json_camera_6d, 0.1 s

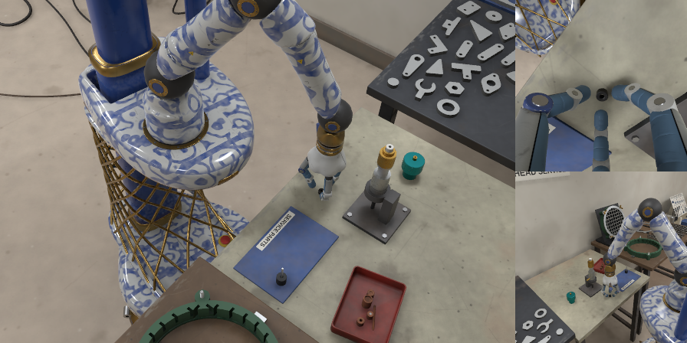R 156 37 1495, -3 62 78, 91 34 -23, 30, tips 0 -23 146, 20 11 147, -20 11 147. Base. Camera 1213, 2 -62 -78
{"arm": {"position": [0.156, 0.037, 1.495], "rotation": [0.406, -0.710, 0.575, 0.913, 0.335, -0.231], "gripper": 0.030, "thumb": [0.000, -0.023, 0.146], "index": [0.020, 0.011, 0.147], "middle": [-0.020, 0.011, 0.147]}, "base": [0.000, 0.000, 0.000]}

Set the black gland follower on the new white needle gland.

{"arm": {"position": [0.157, 0.043, 1.503], "rotation": [0.406, -0.710, 0.575, 0.913, 0.334, -0.233], "gripper": 0.030, "thumb": [0.000, -0.023, 0.147], "index": [0.020, 0.011, 0.147], "middle": [-0.020, 0.012, 0.146]}, "base": [0.000, 0.000, 0.000]}
